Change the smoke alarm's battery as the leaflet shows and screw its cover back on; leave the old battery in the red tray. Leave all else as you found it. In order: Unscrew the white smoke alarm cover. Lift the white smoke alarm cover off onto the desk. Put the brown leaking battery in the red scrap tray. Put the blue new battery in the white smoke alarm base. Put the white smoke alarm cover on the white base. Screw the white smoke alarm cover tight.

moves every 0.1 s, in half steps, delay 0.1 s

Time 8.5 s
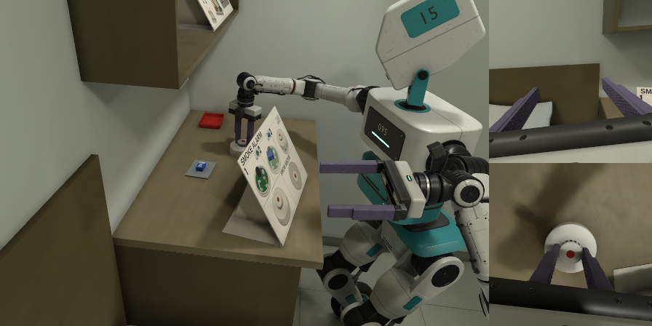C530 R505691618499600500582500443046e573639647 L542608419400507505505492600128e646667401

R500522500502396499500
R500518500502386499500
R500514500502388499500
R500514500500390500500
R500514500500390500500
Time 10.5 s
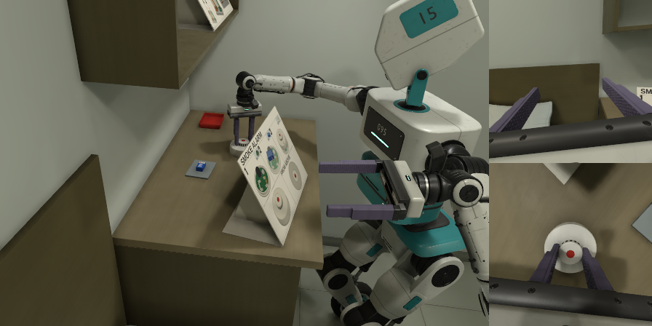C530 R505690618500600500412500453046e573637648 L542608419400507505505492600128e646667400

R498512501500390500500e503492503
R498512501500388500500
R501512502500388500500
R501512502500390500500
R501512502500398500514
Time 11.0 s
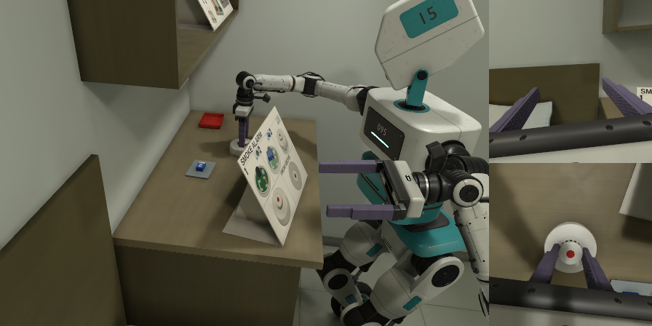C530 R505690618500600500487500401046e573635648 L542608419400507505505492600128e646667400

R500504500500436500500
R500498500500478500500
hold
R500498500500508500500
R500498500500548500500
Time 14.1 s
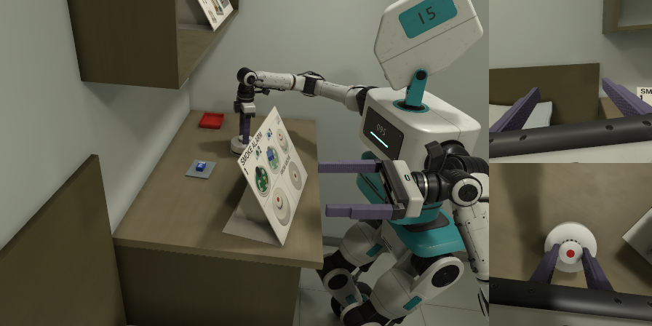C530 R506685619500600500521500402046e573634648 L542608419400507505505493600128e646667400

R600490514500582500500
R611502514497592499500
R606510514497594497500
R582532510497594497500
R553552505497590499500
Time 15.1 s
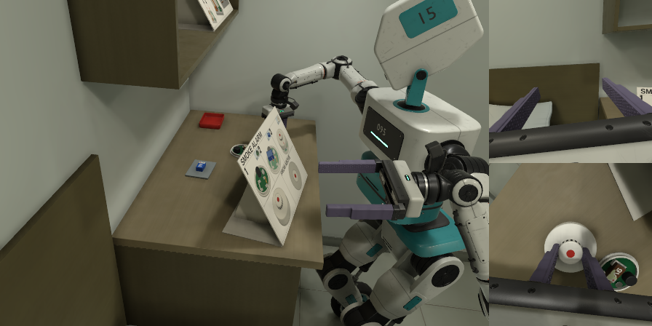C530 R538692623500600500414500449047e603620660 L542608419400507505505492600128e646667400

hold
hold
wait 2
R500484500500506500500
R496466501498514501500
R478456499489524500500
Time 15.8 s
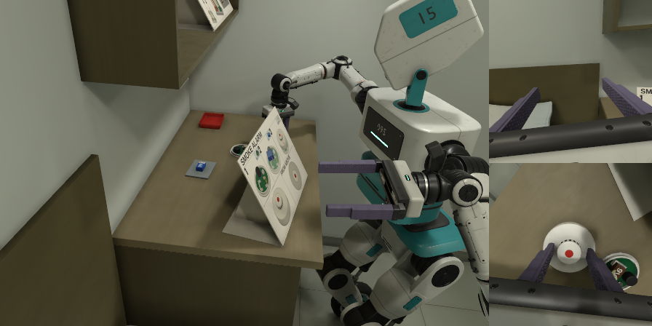C530 R539690623500600500412500452066e604619660 L542608419400507505505493600128e646667400

R458458500480532497466
R434478500470532493500
R419498499463530492500
R413508499461526490500
R413510499461524492500
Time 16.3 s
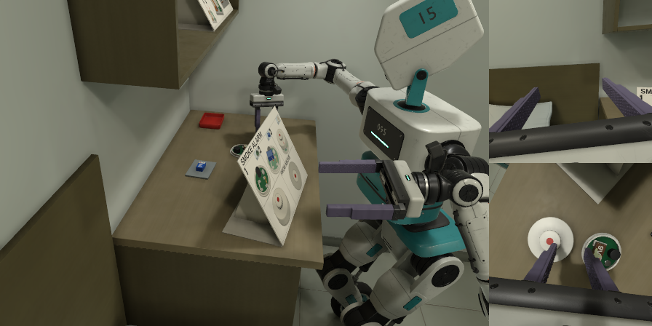C530 R523684622503596474402497479035e591627658 L542608419400507505505493600128e646667400

R430506499470520493500e444524479
R449504501479516495500e457514481
R473500501489508498500
hold
R498500501
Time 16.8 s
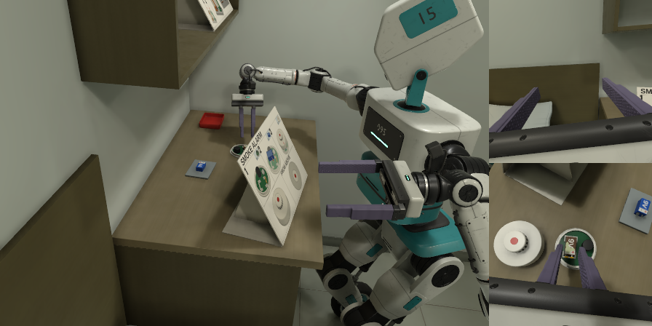C530 R509685622504588453400501493032e581632653 L542608419400507505505493600128e646667400

hold
R499504498
R502516493
R504528486
R504536482
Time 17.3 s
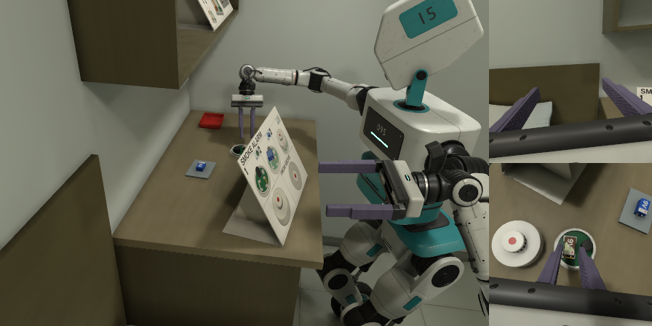C530 R509686622503588453400500493032e581632653 L542608419400507505505493600128e646667400

R502536480
R501528485
R500520489500498500468
R501510496
hold
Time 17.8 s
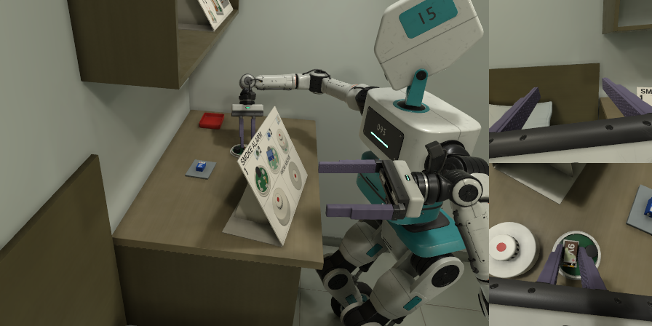C530 R509695617504588453400500492032e582634653 L542608419400507505505493600128e646667400

hold
hold
hold
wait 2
R500482500
R499460503502502499500
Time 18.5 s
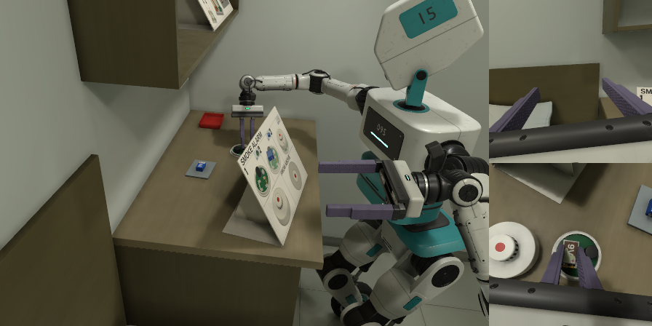C530 R509695617504588453400500492025e582634653 L542608419400507505505493600128e646667400

R496440508504506499500
R488432519506516498500
R465448552513544495500
R446476587521572493500
R438494602521586495500
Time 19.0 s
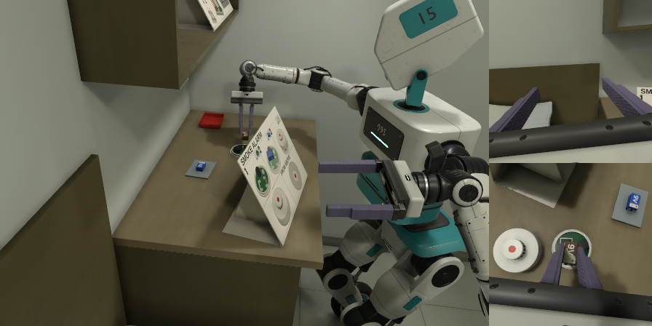C530 R504680626496592461402503517025e580631653 L542608419400507505505493600128e646667400

R434500608519592500500
R433500610515594505500
R433500610512594511500
R431500611506594517500
R431500611502594523500
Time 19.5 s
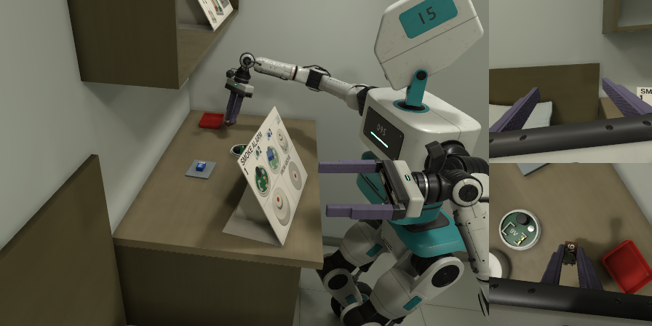C530 R488680653473595486443496582025e579630652 L542608419400507505505493600128e646667400

R435514610497590527500
R437528605493584530500
R451534583493566528500
R467532556495544523500
R483518529498522513500
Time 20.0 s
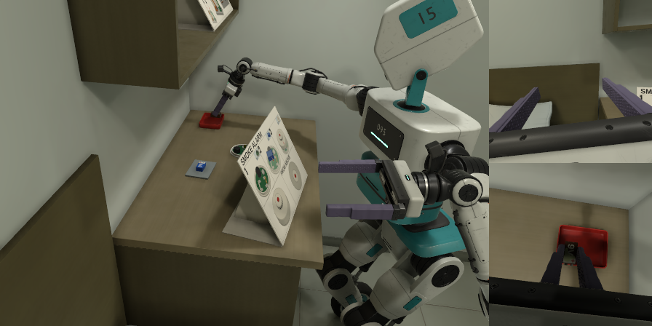C530 R471685680451587512520498598025e576633650 L542608419400507505505493600128e646667400

hold
hold
hold
R496522501
R493542505
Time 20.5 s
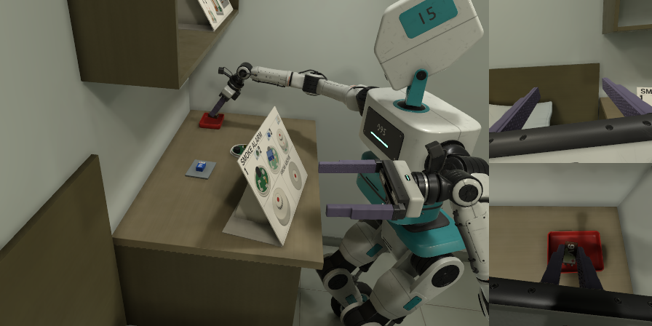C530 R469687684448584516530500596025e576634650 L542608419400507505505493600128e646667400

R493542505
R497528503502500499520
R500514500
hold
hold
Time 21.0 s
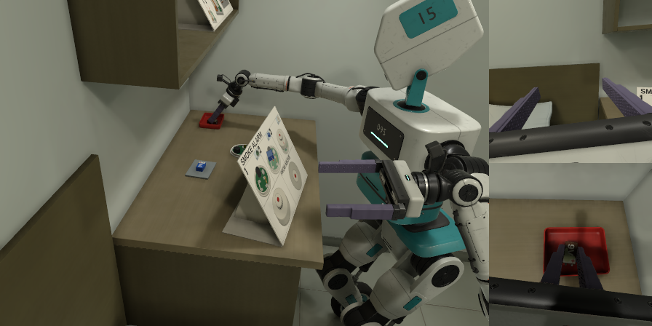C530 R468696685448584516529499596025e573637648 L542608419400507505505493600128e646667400

hold
R500500500
hold
hold
R504480499
R511456494
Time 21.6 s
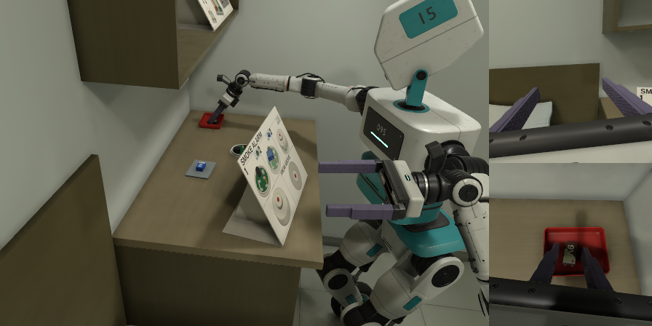C530 R468694685448584517530499596045e574636649 L542608419400507505505493600128e646667400

R514436480499494498500
R513430459502484493500
R505450422504464486500
R495476387503448480500
R489494371502440480500
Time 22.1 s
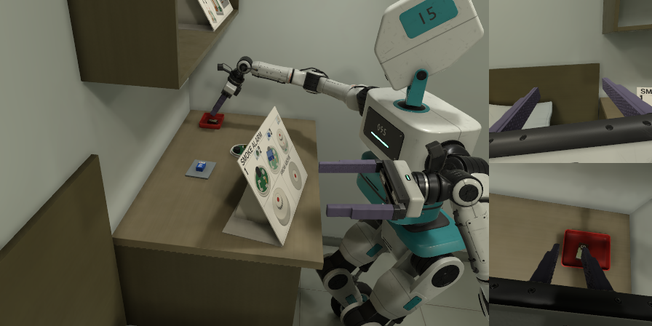C530 R470680672452587508510496599045e576632651 L542608419400507505505493600128e646667400

R488502369500436483500e458496470
R490506370499434485500
R490506370498434488500
R492508367495436493500
R494508369492436496500
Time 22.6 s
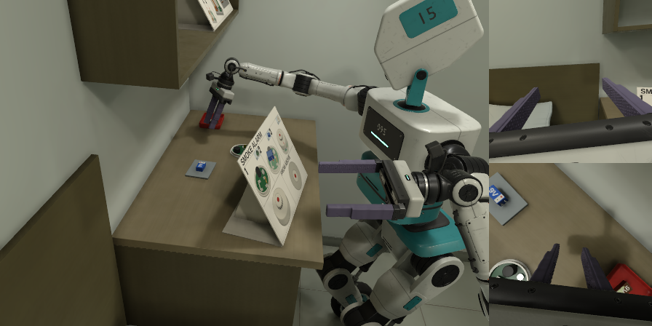C530 R467681635467593483450498586045e564632642 L542608419400507505505493600128e646667400

R495510370489436500500
R494512369489436504500
R497512370487436507500
R497512376486440509500
R497510399486452509500
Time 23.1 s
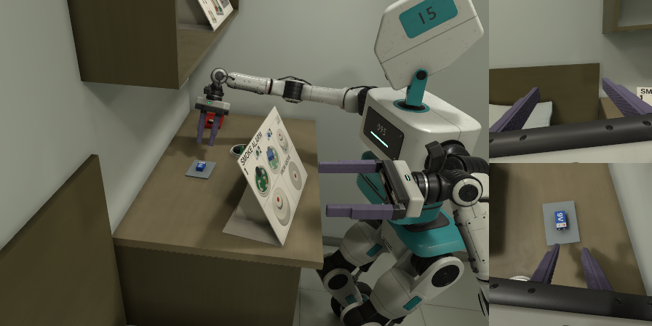C530 R466684599483589458409502541045e553635629 L542608419400507505505493600128e646667400

R498510429490466508500
R500504464495482504500
R500500489498496501500
hold
hold
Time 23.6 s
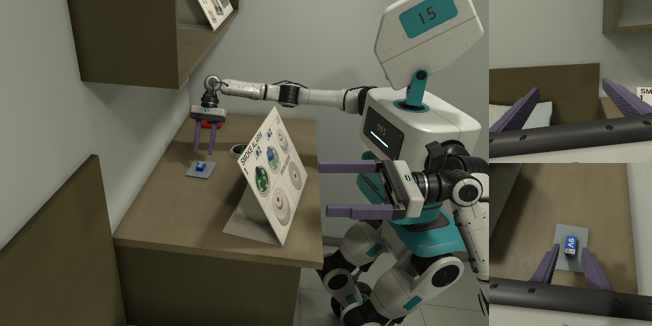C530 R466685585489586450402500521045e548636620 L542608419400507505505493600128e646667400

R497516492500498500500
R494530483
R492536477500498500500
R495534479
R497528484
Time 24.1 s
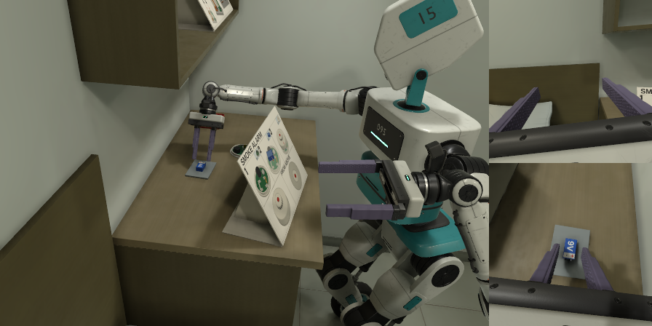C530 R465692581490586450402500519045e546639616 L542608419400507505505492600128e646667400

R499520490500500500460
R498510494500500500460
R499502498500500500460
hold
R500498500500500500460
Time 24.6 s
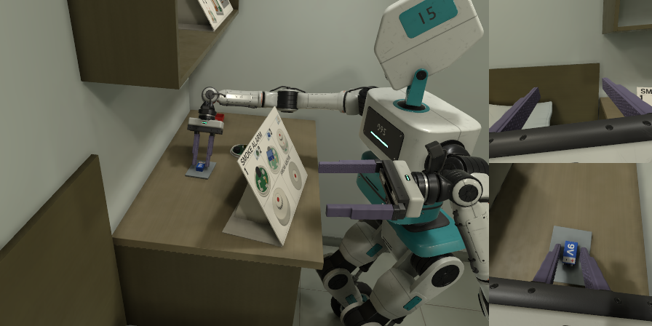C530 R464695580490586450402500519029e546640615 L542608419400507505505493600128e646667400

R500500500
hold
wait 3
R500478500
R504454505
R527442522501496504500
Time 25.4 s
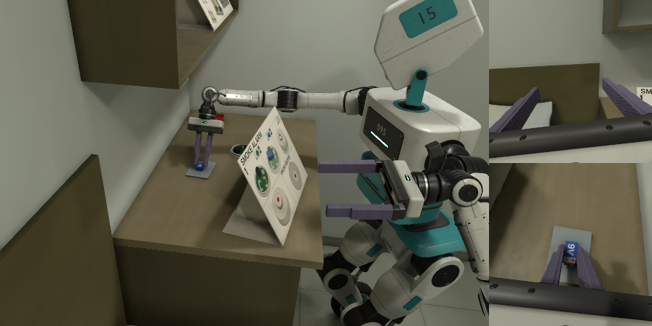C530 R464693580490586450402500519025e546639616 L542608419400507505505493600128e646667400

R554448545502490506500
R578468566501486508500
R593490578501484510500
R601500583503482509500
R604500584505480507500
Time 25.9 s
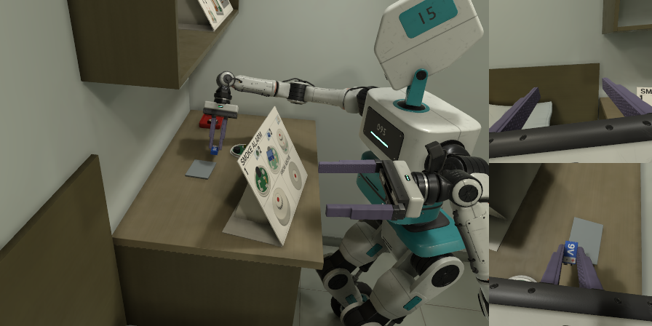C530 R483683595488586451401491509025e567638643 L542608419400507505505493600128e646667400

R601502583505480507500
R596506581503482509500
R577512564503486508500
R554516545503490503500
R528514524
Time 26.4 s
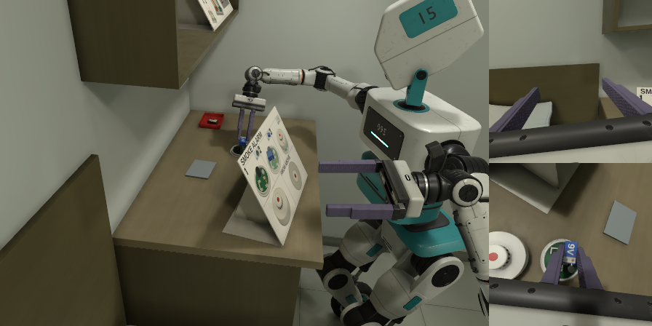C530 R506684614488587453402483494025e589630657 L542608419400507505505493600128e646667400

R509506507500498500500
hold
R500500500
R500502500
R500512500
R500524500
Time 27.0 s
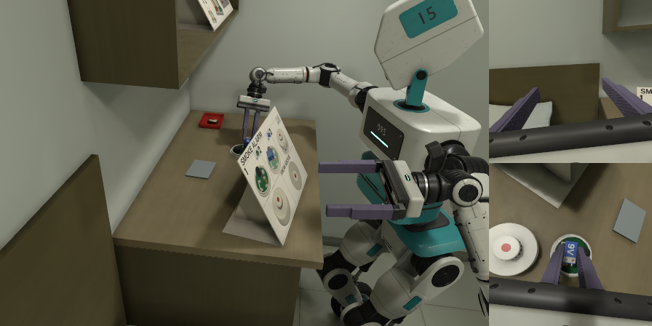C530 R510687617489588453402483491025e592628658 L542608419400507505505493600128e646667400

R498526501
R498520501
R500512500
R500508500
R501504497
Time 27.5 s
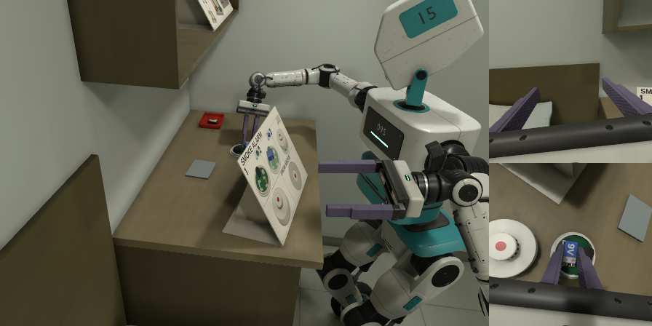C530 R509692617489588453402483491025e592628658 L542608419400507505505493600128e646667400

R501502496
R501502497
hold
R504502499
R504502501
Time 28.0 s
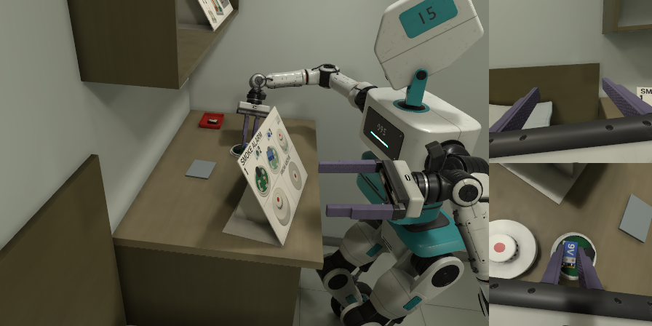C530 R510693617489588453402483491025e592628658 L542608419400507505505493600128e646667400

R503504501
R500508500
R500508500497500492500
R500506500497500484500
R498504501496500482500
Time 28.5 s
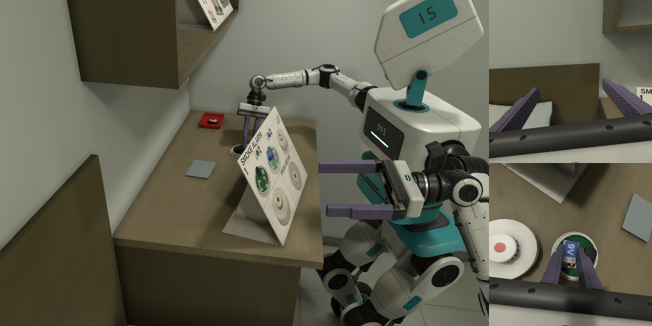C530 R510694617492587452401487492025e589631657 L542608419400507505505493600128e646667400

R496504501496502482500
R498504501497502484500
R498506501499500490500
hold
R500504500500500500500
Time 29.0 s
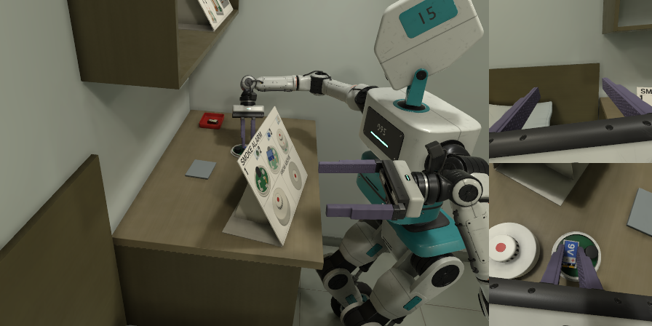C530 R510695617504586449400500492025e582635653 L542608419400507505505493600128e646667400

R500504500500500500500
hold
R500504500500500500510
R500504500500500500507
hold
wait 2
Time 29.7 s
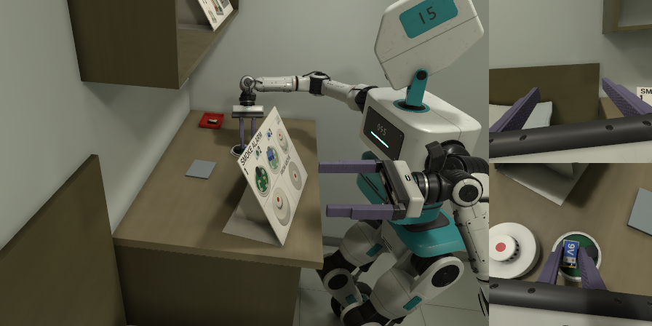C530 R510695617504586449400500492032e582636653 L542608419400507505505492600128e646667400

hold
R500496500
R500482506
R500462511501498502500
R510444516505484509500
R521436518511466519536
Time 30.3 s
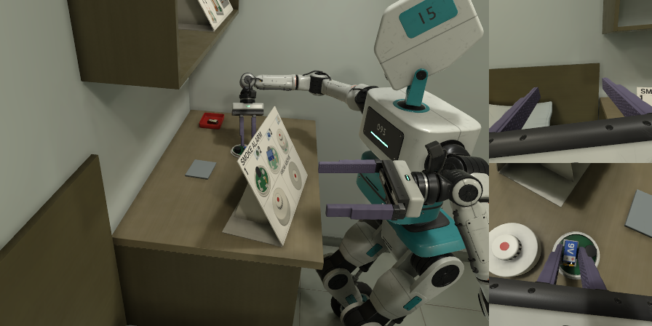C530 R510691618504586449400499492032e582635653 L542608419400507505505493600128e646667400

R537452515517446530500
R548474509523428534500
R553490505525418534500
R552498503525416529500
R553500505526414525500
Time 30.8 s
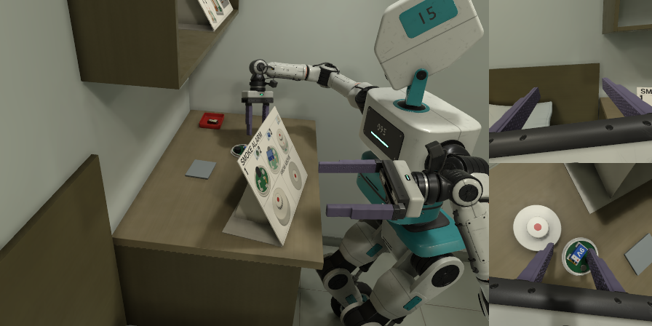C530 R520681621502594467424480438068e592627658 L542608419400507505505493600128e646667400

R553498505524412521500
R554498502524412515500
R552498503525416510500
R541498503521430505500
R529498503515450501500e511496502
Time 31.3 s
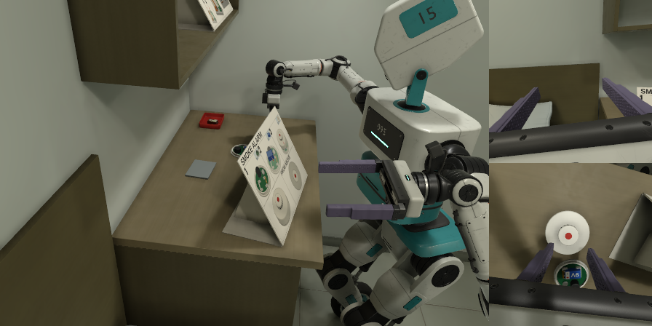C530 R535680622500600493499493400068e602619660 L542608419400507505505493600128e646667400

R515500501506474500500e504502501
R504500501502492499500e503502501
Re498504501
hold
hold
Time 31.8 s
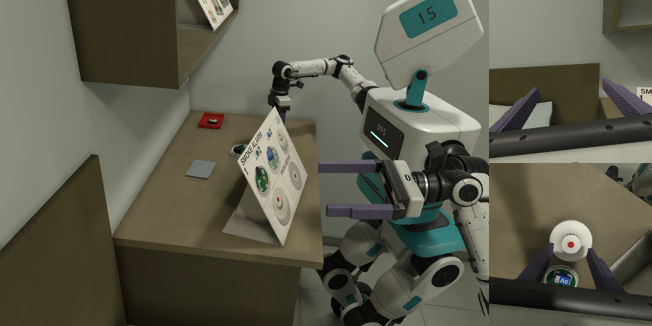C530 R539680623500600500523500403068e604619660 L542608419400507505505493600128e646667400

R502518499
R504538501
R504546501
R503546501
R501536502
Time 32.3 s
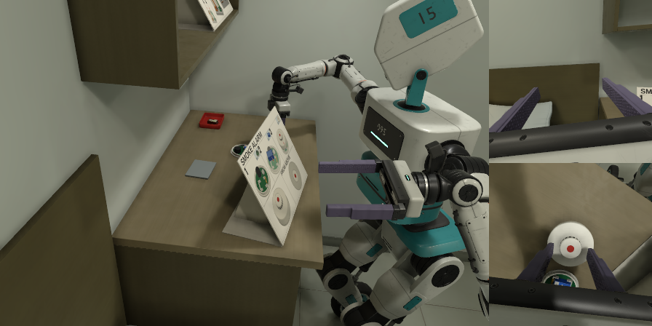C530 R539687623500600500523500403068e604618660 L542608419400507505505493600128e646667400

R500526500500500500460
R500512500500500500460
R502504499500500500460
hold
R502502499500500500500
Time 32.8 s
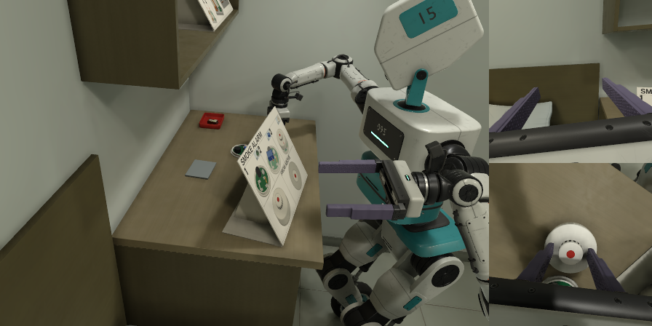C530 R539693623500600500523500403068e604618660 L542608419400507505505493600128e646667400

R500504500500500500460
R500504500500500500490
R500504500500500500490
R500504500500500500490
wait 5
R500482500500502500500
R497460499
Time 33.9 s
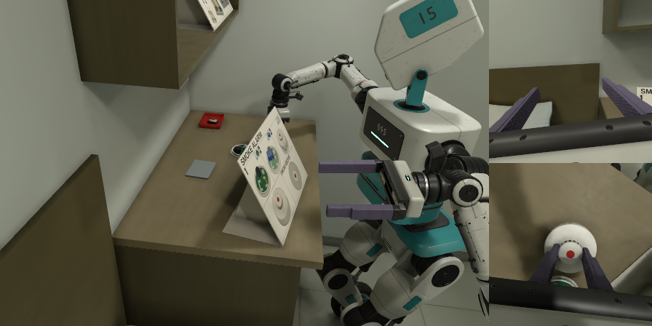C530 R539691623500600500522500402046e605618660 L542608419400507505505493600128e646667400

R482446498500504500500
R462446494500506500500
R431466490500508500500
R402488486500508500500
R390500483502508499500
